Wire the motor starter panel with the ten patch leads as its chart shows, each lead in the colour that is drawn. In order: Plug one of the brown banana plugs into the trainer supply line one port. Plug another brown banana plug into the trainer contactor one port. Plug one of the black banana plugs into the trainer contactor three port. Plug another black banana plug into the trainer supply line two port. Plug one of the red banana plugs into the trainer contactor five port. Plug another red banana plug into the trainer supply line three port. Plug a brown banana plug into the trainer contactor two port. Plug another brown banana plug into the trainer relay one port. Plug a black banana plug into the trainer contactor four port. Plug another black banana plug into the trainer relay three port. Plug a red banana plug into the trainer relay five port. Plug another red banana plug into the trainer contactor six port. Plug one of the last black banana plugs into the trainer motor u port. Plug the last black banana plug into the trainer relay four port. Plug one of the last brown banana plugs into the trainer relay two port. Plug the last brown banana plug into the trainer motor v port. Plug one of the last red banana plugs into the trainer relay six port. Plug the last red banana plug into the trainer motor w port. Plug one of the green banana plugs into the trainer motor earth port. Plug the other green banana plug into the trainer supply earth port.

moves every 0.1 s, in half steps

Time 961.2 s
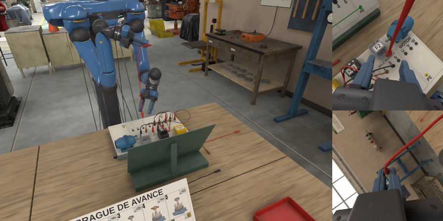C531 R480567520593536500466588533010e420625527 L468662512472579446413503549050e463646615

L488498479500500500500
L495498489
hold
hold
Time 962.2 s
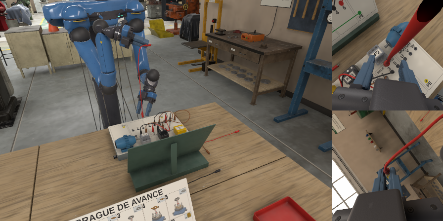C531 R480567521593536500466588533010e420625527 L466662508472579445413503549049e462644612

L498500499498500501460
L498498501500500500465
L501498502
hold
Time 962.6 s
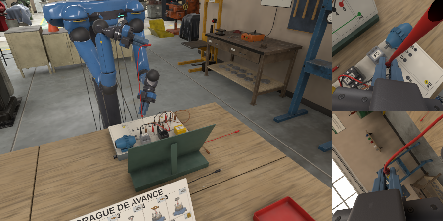C531 R480567521593536500466588533010e420625527 L466662508472578444413503549011e462644612

R499504498498500501500 L500500500
R497532482485498506500
R492562465473496514500
R486586452464492519500
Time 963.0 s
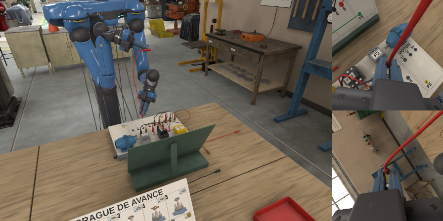C531 R479574517591540497461589523010e417629529 L466662508472578444413503549010e462644612

R482600447457490523500
R477608450455486525500
R473610456458482529500
R470610461459480531500
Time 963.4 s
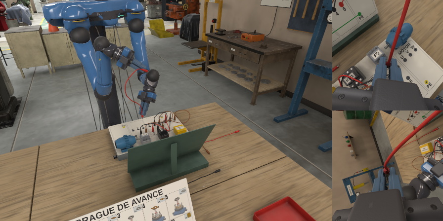C531 R475598505583555492444582489010e408639535 L466662508472578444413503549010e462644612

R467612466459476531500
R465612473463470531500
R464612477465468531500 L502500501502498501500
R463612481467464530500 L515508500516488504500
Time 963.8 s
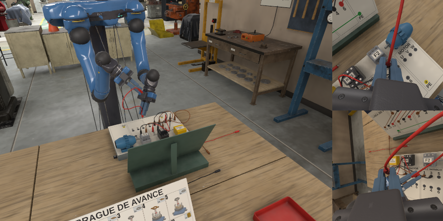C531 R467623499570571490434559454010e400646544 L466662508472578445412502548010e463644612

R463610488472460531500 L527518500531478508500
R467612493476454532500 L537520506545468510500
R473614500480450531500 L542520517550460508500
R475614515489452526500 L541522532552454506500
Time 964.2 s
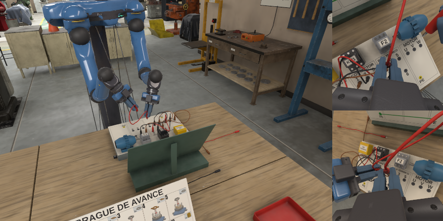C531 R460649497554584497445533424010e394650550 L474666510477591465404485524010e466637603

R476616532498460521500 L532526551549454503500
R477610548502474514500 L509544574531464499500
R479604558502486506500 L491566590509476495500
R484598553488496495500 L480576583484488488500
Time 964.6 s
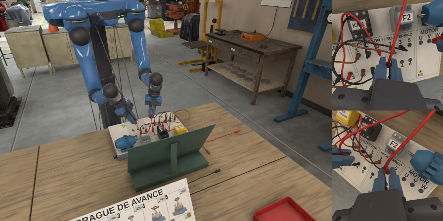C531 R455674506544589509460528413010e388655561 L477677524484597482402483492010e464642609

R488590539471500487500 L478572561464496483500
R490564524462502484500 L482556539453500480500
R491538513462502484500 L490536524450500479500
R492520509467500487500 L496518516460502483500
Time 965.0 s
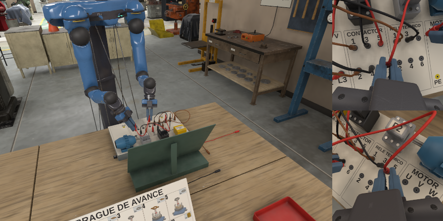C531 R453690513553584487462510408010e374658582 L473689535498587452400495494010e455655638

R495508504472500489500 L499508511469502486500
R498502501484500494500 L499502504483500492500
hold
L499500498
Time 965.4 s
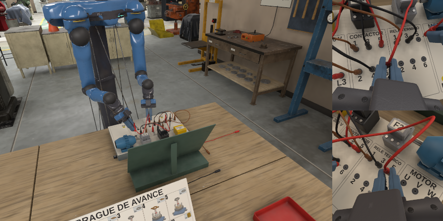C531 R452691513556579476462499407010e369657588 L473690536503580440400500495010e452657648

R499500498 L499502498500500500500
L500500500
hold
L501500502
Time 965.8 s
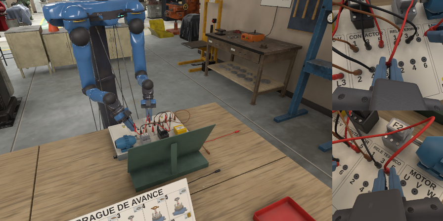C531 R452691513556579477462500407010e369657588 L473690536503580439400500495010e452657648

R500510500 L499510504496500501500
R502520499 L498518507494500502500
R501522502499500498500 L500518506
R501518502 L501516502498500499500
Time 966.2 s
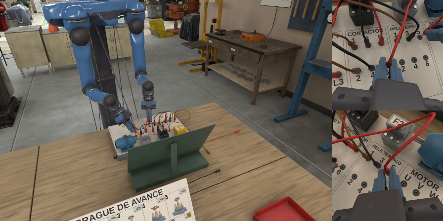C531 R452694513557579476462500407010e368657589 L473693537503578437400500495010e452657651

R500516500 L500514500
R500514500 L498512501
R498512501 L498512501
R500508500 L500510500
